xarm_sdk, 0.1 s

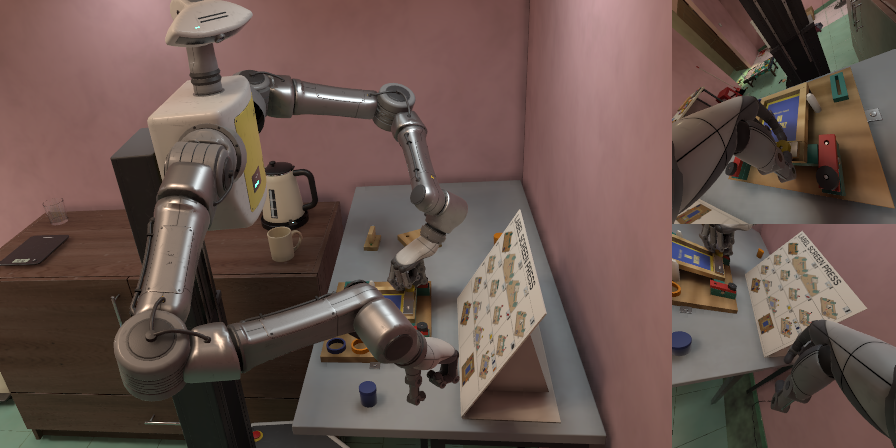R 465 -441 151, 0 0 -100, 74 67 0, 17, tips 16 27 122, 17 75 123, 7 47 80, -11 43 71. L 461 14 73, 0 0 -100, 92 38 0, 6, tips 17 -34 122, 20 -67 123, 7 -47 70, -11 -45 62. Base. Camera 399 -1259 922, -7 89 -45, 99 3 -11
right.set_servo_cartesian([464.7, -441.4, 151.3, -179.9, 0.2, 132.3])
right.set_gripper_position(141)
right.move_thumb(15.9, 27.4, 121.8)
right.move_index(17.3, 74.6, 123.2)
right.move_middle(6.9, 46.9, 79.9)
right.move_ring(-10.7, 43.4, 71.2)
left.set_servo_cartesian([460.9, 14.0, 72.7, 179.9, 0.3, 112.4])
left.set_gripper_position(50)
left.move_thumb(17.1, -34.5, 121.6)
left.move_index(20.2, -66.5, 122.7)
left.move_middle(7.2, -47.0, 69.7)
left.move_ring(-10.7, -44.9, 61.7)
base.move(0.0, 0.0, 0.0)

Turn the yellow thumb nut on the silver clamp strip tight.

right.set_servo_cartesian([464.7, -441.7, 151.1, -179.9, 0.2, 132.3])
right.move_thumb(16.5, 28.0, 121.8)
right.move_index(16.9, 74.6, 123.2)
right.move_middle(6.9, 46.9, 80.0)
right.move_ring(-10.7, 43.4, 70.8)
left.set_servo_cartesian([461.2, 12.4, 72.8, 180.2, -0.2, 98.9])
left.set_gripper_position(0)
left.move_thumb(19.1, -59.3, 111.3)
left.move_index(22.7, -43.0, 109.5)
left.move_middle(7.2, -48.0, 67.7)
left.move_ring(-10.7, -45.4, 60.6)
